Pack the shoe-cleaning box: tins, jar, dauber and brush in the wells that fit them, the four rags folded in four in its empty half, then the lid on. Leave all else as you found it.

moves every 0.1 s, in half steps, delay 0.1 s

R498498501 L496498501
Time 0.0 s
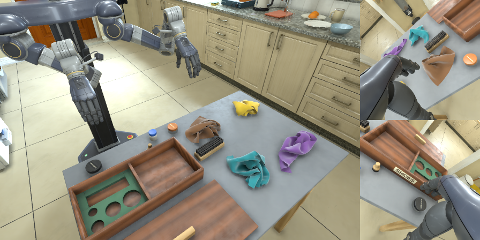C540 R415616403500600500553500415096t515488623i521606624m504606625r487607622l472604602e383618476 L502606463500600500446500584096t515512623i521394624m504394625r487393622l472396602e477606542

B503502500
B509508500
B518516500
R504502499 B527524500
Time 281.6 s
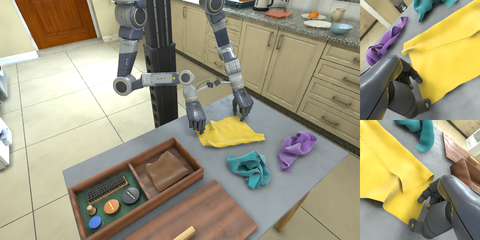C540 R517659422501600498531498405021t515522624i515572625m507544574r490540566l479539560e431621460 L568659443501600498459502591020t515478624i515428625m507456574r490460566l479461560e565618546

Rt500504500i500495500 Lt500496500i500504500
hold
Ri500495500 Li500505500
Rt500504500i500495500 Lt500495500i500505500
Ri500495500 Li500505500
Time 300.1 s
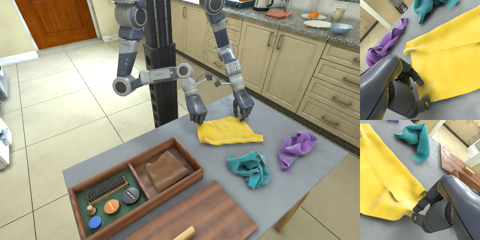C540 R518650421502600495538495408000t514534624i517547624m507545563r490543556l478542551e431620459 L568660441501600497459504591004t516467621i517440622m506457571r490460563l479460556e564618545

Lt500499501i500500501m500500497r500500497l500500498
Lt499503502i499497502m500500497r500500497l500500498
Lm500500497l500500498
Li499498501m500499498r500499499l500499499
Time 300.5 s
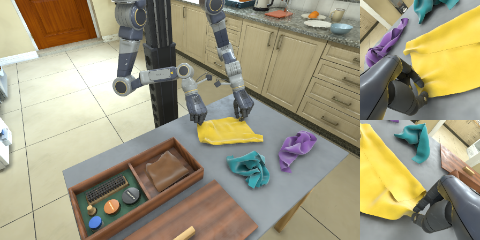C540 R518650421502600495538495408000t514534624i517547624m507545563r490543556l478542551e431620459 L568660441501600496459504591002t516464622i516439624m506456568r490460560l479460554e564618545

Lt500503502r500498500l500499500
Lt500504502i500498501m500500502r500499501l500500501
Lm500501503r500500502l500501502
Lm500501504r500500503l501501503
Lm500500503
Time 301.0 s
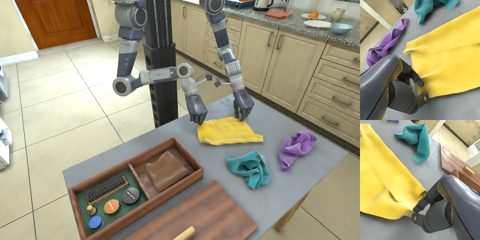C540 R518650421502600495538495408000t514534624i517547624m507545563r490543556l478542551e431620459 L568659441501600496459504591003t516465623i516437625m507457569r490459561l479461556e564618545

Li499500500m500500503r500500502
Ll500500501
Lr500500501l500500501
Lr500500501
Lm500500501l500500501
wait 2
L501506502504500501500r500500501
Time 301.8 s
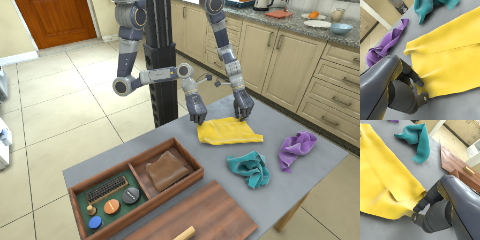C540 R518650421502600495538495408000t514534624i517547624m507545563r490543556l478542551e431620459 L568659441501600496459504591003t516465623i515437625m507457572r490459564l479461558e564618545

L500506500508500504500
Lt499504501
hold
hold
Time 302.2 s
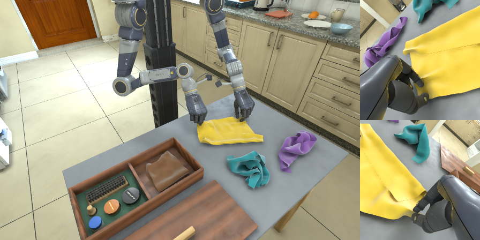C540 R518650421502600495538495408000t514534624i517547624m507545563r490543556l478542551e431620459 L568659440500600499459501591004t516467623i515438625m507457573r491459565l479461558e564618543

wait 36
L499500503
L498494501t500504501i500497501
L498488501t500507501i500494501m500499501l500500501
L500482500t500509500i500492500m500499502r500501501
L500482500t500508500i500493500
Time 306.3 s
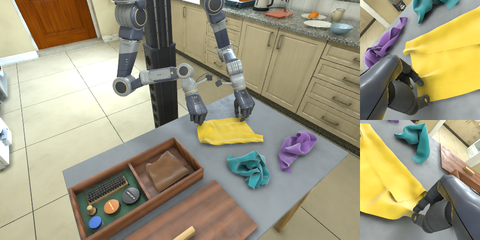C540 R518650421502600495538495408000t514534624i517547624m507545563r490543556l478542551e431620459 L568658440500600499459500591013t515472625i515433626m507456573r491459565l479461559e564618542

L497484499
hold
hold
L501498502
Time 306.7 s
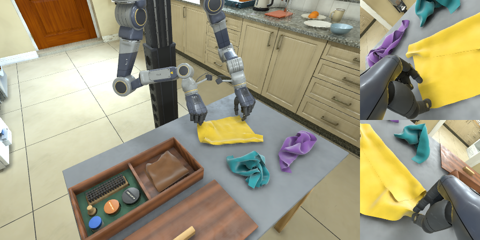C540 R518650421502600495538495408000t514534624i517547624m507545563r490543556l478542551e431620459 L568655440500600499459500591022t515478624i515428626m507456574r491460566l479461559e565618541

hold
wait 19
L500506500
L501512497502500499500
L501516497503500501500
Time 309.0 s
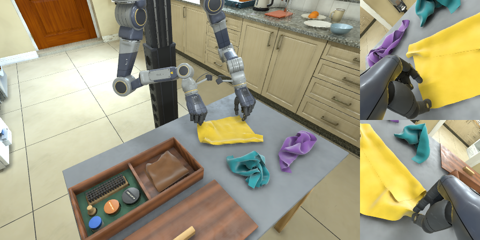C540 R518650421502600495538495408000t514534624i517547624m507545563r490543556l478542551e431620459 L569656440500600499459500591022t515479624i515428626m507456574r491460566l479461559e565618541

L503516497503500501500
L503514497
L503512497502500499500
hold
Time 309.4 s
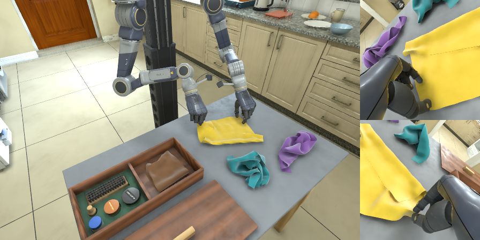C540 R518650421502600495538495408000t514534624i517547624m507545563r490543556l478542551e431620459 L569659439499600501459499591021t515479624i516429625m507456574r491460566l479461559e565618540

L501508502i499497500
hold
Li499496501
Li499495501
Lt500497500i499498501
Lt500495500i500502501
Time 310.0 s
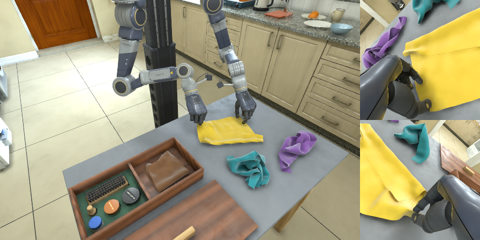C540 R518650421502600495538495408000t514534624i517547624m507545563r490543556l478542551e431620459 L569659438499600501459499591021t515479624i515430625m507456574r491460566l479461559e566618539

Lt500495500i500503501
L499508504t500495500i500504500
Lt500496500i500505500
Lt500496500i500505500
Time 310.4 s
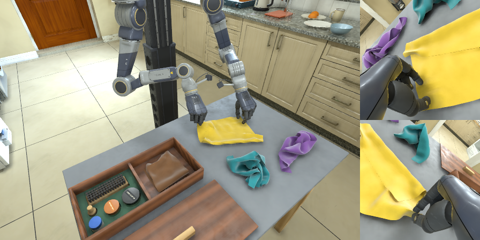C540 R518650421502600495538495408000t514534624i517547624m507545563r490543556l478542551e431620459 L570659438500600501459499591013t515472624i515433625m507456574r491460566l479461559e565618539

Lt499496500i500505500
Lt500496500i501506500
Lt500496500i501507500
Lt500496500i501507500
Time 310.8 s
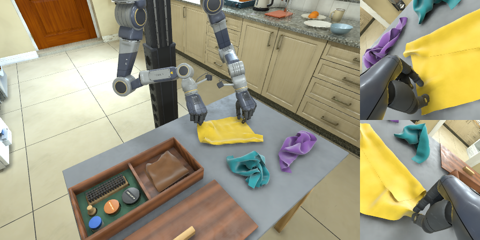C540 R518650421502600495538495408000t514534624i517547624m507545563r490543556l478542551e431620459 L570659438500600501459499591006t515467624i515437626m507456574r491460566l479461559e565618539

Lt500496500i501508499
Lt500495500i501509499
Lt500495500i501508499
Lt500495500i501506499
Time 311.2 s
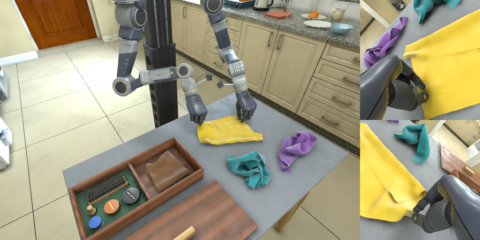C540 R518650421502600495538495408000t514534624i517547624m507545563r490543556l478542551e431620459 L570659438500600501459499591000t515462625i516444626m507456574r491460566l479461559e565618539

Lt500495500i501506499
L497508505503500501500t500494500i501505499
Lt500494500i501505499
Li500502499
